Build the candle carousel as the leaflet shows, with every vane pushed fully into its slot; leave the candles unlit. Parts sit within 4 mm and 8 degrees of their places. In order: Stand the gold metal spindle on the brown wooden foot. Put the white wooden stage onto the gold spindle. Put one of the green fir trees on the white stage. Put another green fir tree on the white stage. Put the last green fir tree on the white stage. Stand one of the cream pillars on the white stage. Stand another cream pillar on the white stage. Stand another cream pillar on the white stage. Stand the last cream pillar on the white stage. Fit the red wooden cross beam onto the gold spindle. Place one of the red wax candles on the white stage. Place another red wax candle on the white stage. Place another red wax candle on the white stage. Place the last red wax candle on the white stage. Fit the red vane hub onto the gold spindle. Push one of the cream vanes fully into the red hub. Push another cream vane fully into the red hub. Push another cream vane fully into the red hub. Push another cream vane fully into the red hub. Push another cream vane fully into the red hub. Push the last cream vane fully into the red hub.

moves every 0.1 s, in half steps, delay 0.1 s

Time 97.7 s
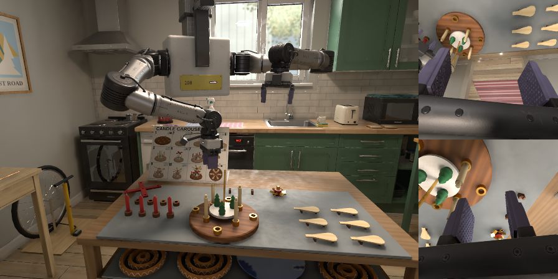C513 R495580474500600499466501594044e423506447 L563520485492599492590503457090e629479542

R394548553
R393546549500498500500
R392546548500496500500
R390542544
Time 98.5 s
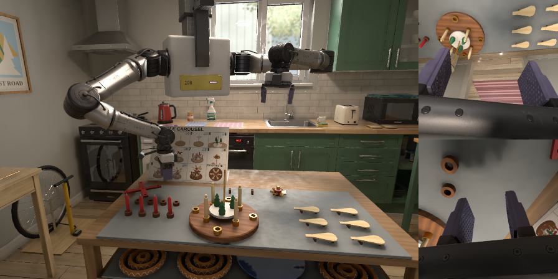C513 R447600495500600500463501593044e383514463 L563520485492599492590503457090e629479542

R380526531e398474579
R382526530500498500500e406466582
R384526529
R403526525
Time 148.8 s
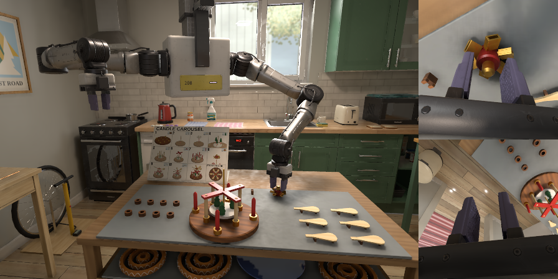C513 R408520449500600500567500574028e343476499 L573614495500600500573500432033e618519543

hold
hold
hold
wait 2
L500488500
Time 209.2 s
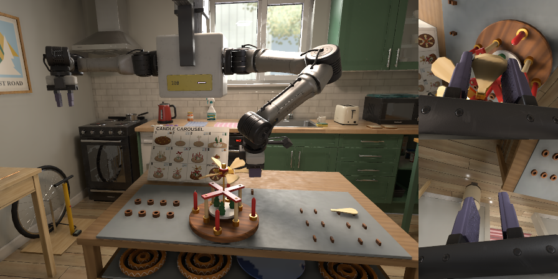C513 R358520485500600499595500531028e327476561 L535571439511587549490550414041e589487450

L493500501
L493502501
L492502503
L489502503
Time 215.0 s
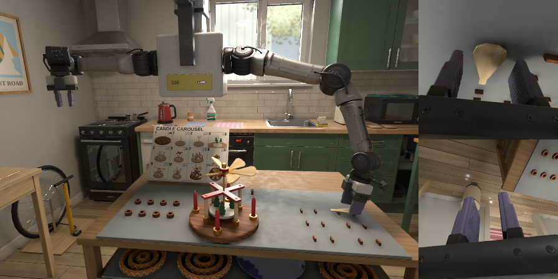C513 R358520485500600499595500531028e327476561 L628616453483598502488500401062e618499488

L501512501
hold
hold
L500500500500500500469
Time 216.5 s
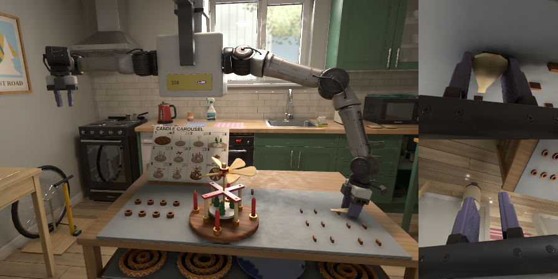C513 R358520485500600499595500531028e327476561 L627619453483598502488500401041e617502487

L496450496500494500500
L484436490500488500500
L463420478500472500500
L443410467500454500500
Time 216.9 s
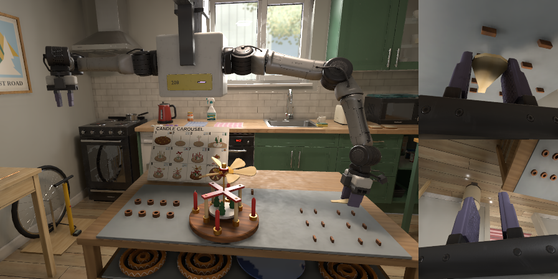C513 R358520485500600499595500531028e327476561 L625607451483599501496500400041e621493491

L432406461501448501500
L425408463500448503500
L411416466500450503500
L398428473501454504500
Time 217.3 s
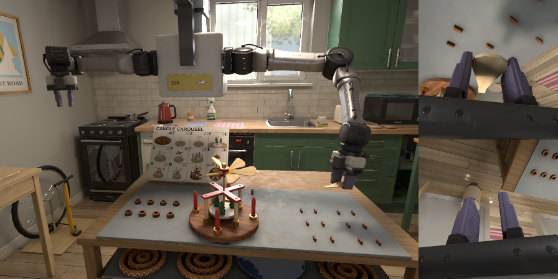C513 R358520485500600499595500531028e327476561 L609586443484598494534500406041e626483501

L388440477501458504500
L385452480500458506500
L384460484500448506500
L382464488500438508500
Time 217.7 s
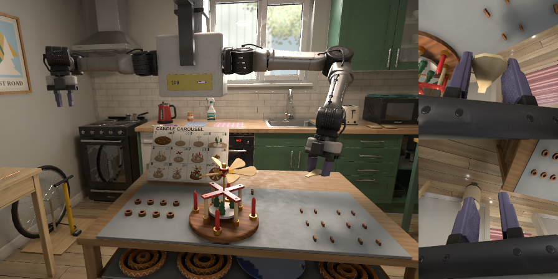C513 R358520485500600499595500531028e327476561 L585574439484598489563501422041e626481502

L381468490499436510500
L377470491500438511500
L374472491500440511500
L375476493500444511500e462516418
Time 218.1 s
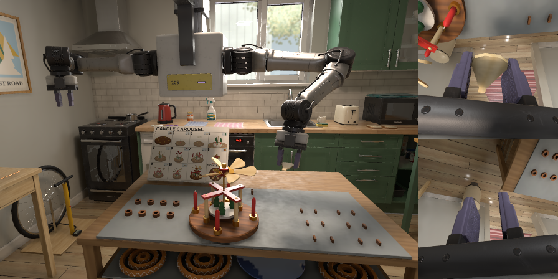C513 R358520485500600500595500531028e327476561 L558567437484597481591507460041e623483493

L374478494500448511500
L374478494500448511500
L374480497500448514500
L374482497499448516500
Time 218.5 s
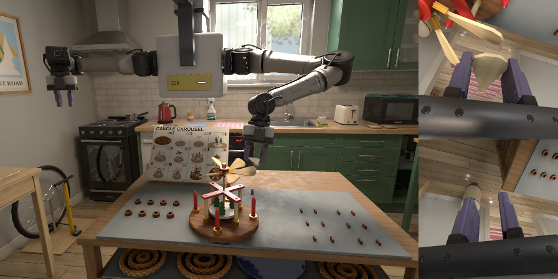C513 R358520485500600499595500531028e327476561 L530562435485595474599515498041e612488473

L373484498500444517500e407538412
L374484500499440518500e397542419
L376486501497436523500e393548432
L380490505497432525500e389556445
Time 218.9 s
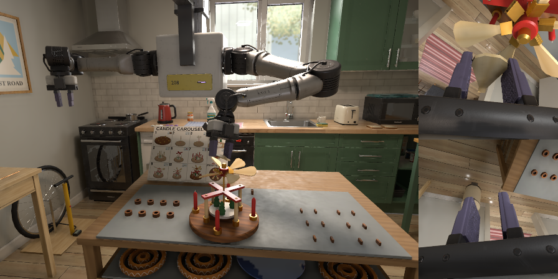C513 R358520485500600500595500531028e327476561 L502558435486593467588527540041e592497454

L384494510499436524500e386556456
L391500517497444523500e388562471
L421520535497444525500e419596511
L458544554497440528500e455634554
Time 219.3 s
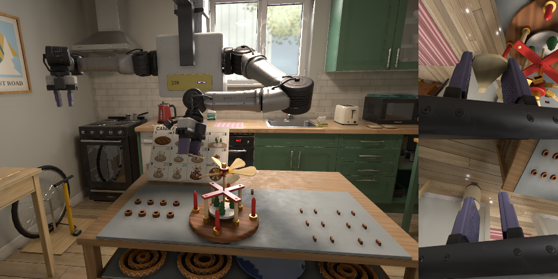C513 R358520485500600499595500531028e327476561 L478557438486590459554541573041e567510445

L498554559497446525500e491638586
L523550551497456520500e517630612
L533536532497470514500e528590597
L531524517499484507500e527544561
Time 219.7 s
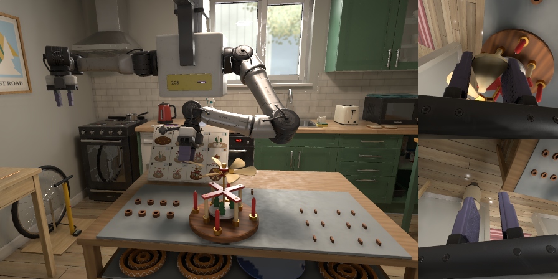C513 R358520485500600499595500531028e327476561 L478568450487588454516548586041e563539462

L527512501499494501500e524516532
L523508497500498500500e523508522
L514504497e514504514
hold
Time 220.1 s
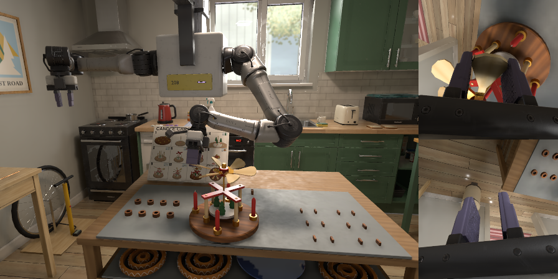C513 R358520485500600499595500531028e327476561 L483570451488587452510549587041e569545471

L501500499
hold
hold
hold
L504498499501498504500
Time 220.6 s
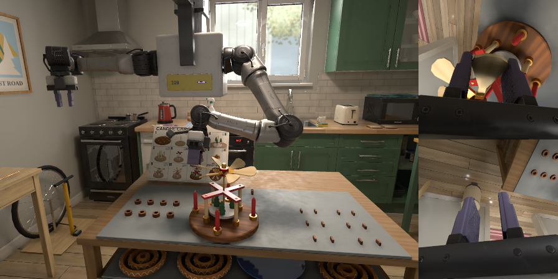C513 R358520485500600499595500531028e327476561 L484570450488587452510549587041e570545472

L508496497501498507500e514506517
L508498497e512512523
L507502499e506510517
L506502497e504508516
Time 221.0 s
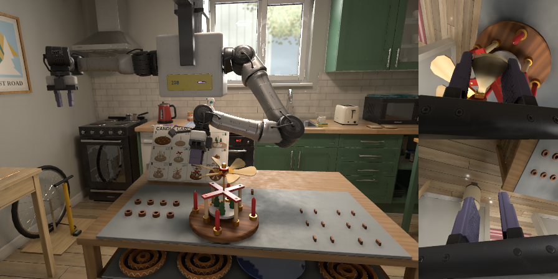C513 R358520485500600500595500531028e327476561 L485570450485587453508548587041e572546475

L508502497e506510517
L510502498e506510517
L511502497e506508517
L511504497500500497500e506506517
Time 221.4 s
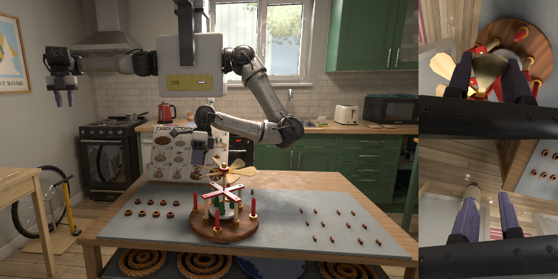C513 R358520485500600499595500531028e327476561 L487571449485587453508548587041e573548478

L513504498e504506516
L513504498500500497500e506508517
L514504497497500497500e506508517
L511504497497500497500e506508517
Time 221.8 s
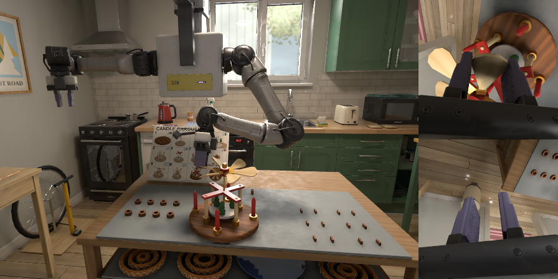C513 R358520485500600499595500531028e327476561 L490571449487587453509548587041e574550482

L510504498e503508517
L501502499e496510516
L493502501e486514514
L490502502e483516514
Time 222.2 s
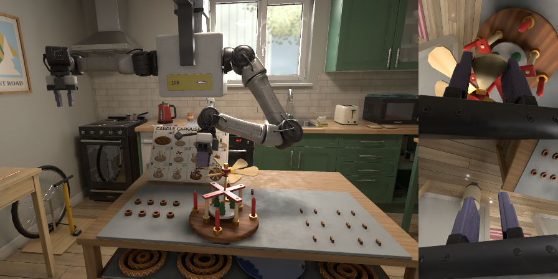C513 R358520485500600499595500531028e327476561 L491572448488587452510549586041e575551486

L492502503e485514513
L494500503e490508507
Le497502503
hold
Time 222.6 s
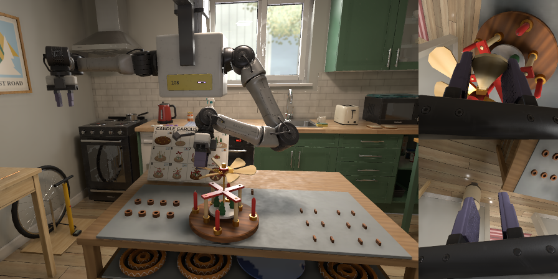C513 R358520485500600499595500531028e327476561 L489572449488587452510549587041e572554488

hold
L500500500501500499511
hold
hold
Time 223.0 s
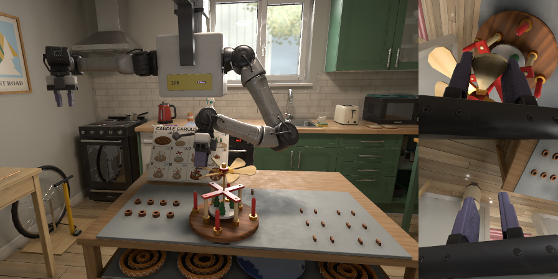C513 R358520485500600499595500531028e327476561 L489572449489587452510549587041e571554488

hold
hold
hold
hold
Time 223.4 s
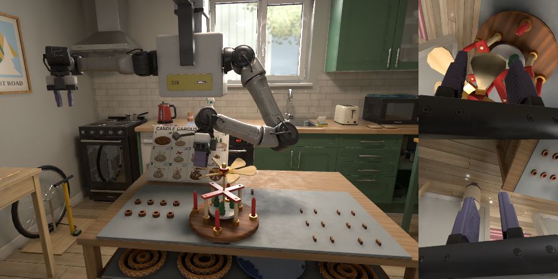C513 R358520485500600499595500531028e327476561 L489572449489587452510549587052e571554488

hold
hold
hold
L507482510e500508514
L516460515503500500500e495512520
